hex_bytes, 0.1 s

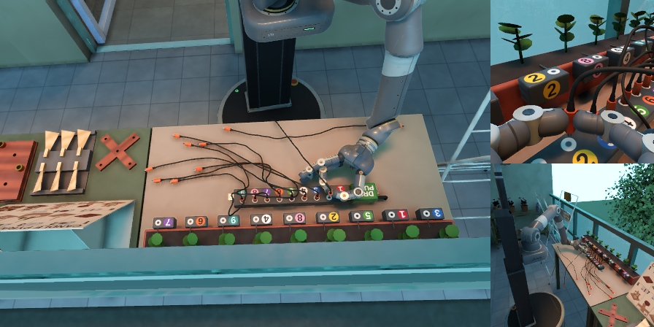R 198 938 321, -64 17 -75, -75 4 66, 3, tips 0 -16 158, 30 94 177, 0 11 160, -30 94 177. Base. Camera 1009, -6 91 41, 100 7 0

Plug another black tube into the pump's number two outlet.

7DB80380F80180D806FFF800800800800800800800800800800800800800800800
